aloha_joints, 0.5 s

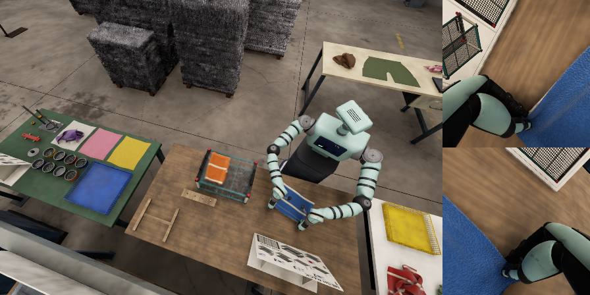R joints 78 31 -61 62 88 -90 72, 627 -108 825, -35 0 -94, 94 1 -35, 1, tips 12 29 105, 18 42 105, 3 43 106. L joints 80 33 -66 63 90 -87 73, 626 109 825, -34 0 -94, -94 0 34, 0, tips 13 -28 105, 18 -40 105, 4 -42 105. Torso joints 205. Base. Camera 1133 -212 2125, -43 -31 -85, -61 79 2
[1.395, 0.580, -1.151, 1.108, 1.563, -1.521, 1.275, 0.00, 0.013, -0.028, 0.105, 0.018, -0.040, 0.105, 0.004, -0.042, 0.105, 1.365, 0.549, -1.070, 1.083, 1.533, -1.575, 1.250, 0.01, 0.012, 0.029, 0.105, 0.018, 0.042, 0.105, 0.003, 0.043, 0.106, 0.205, 0.000, 0.000, 0.000]

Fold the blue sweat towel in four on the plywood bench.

[1.395, 0.581, -1.151, 1.109, 1.562, -1.521, 1.276, 0.40, 0.013, -0.013, 0.104, 0.019, -0.064, 0.105, 0.004, -0.062, 0.105, 1.365, 0.550, -1.070, 1.084, 1.532, -1.574, 1.252, 0.43, 0.013, 0.013, 0.104, 0.019, 0.065, 0.106, 0.004, 0.066, 0.106, 0.205, 0.000, 0.000, 0.000]
